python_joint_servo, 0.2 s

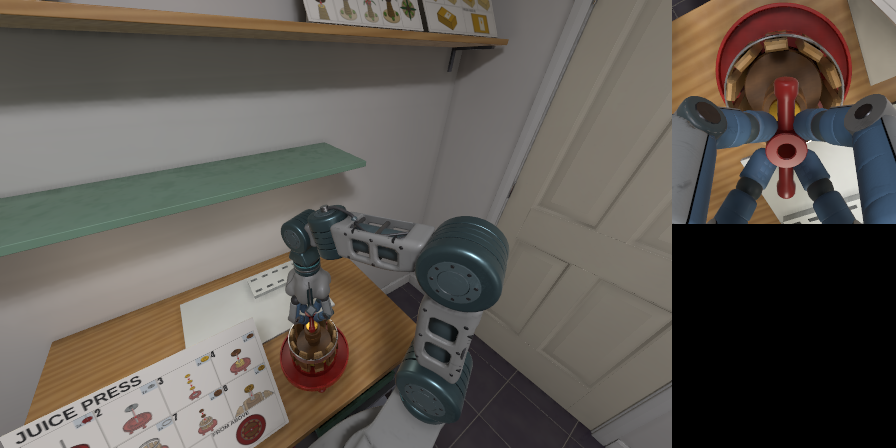R joints 76 -97 -3 113 -1 70 1, 382 -52 237, 0 0 -100, 94 35 0, 24, tips 0 -20 156, 22 0 156, 0 23 156, -21 0 156. Torso joints 589. Base. Camera 14 114 781, 69 -46 -55, -55 -83 0
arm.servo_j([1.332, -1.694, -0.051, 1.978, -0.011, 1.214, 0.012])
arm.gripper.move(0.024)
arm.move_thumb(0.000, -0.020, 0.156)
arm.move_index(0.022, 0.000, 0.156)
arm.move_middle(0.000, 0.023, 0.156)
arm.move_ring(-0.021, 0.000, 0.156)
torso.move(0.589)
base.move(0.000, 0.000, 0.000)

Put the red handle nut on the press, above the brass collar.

arm.servo_j([1.336, -1.697, -0.052, 1.989, -0.011, 1.205, 0.013])
arm.gripper.move(0.010)
arm.move_thumb(0.000, -0.009, 0.150)
arm.move_index(0.005, 0.000, 0.147)
arm.move_middle(0.001, 0.002, 0.145)
arm.move_ring(-0.003, 0.000, 0.146)
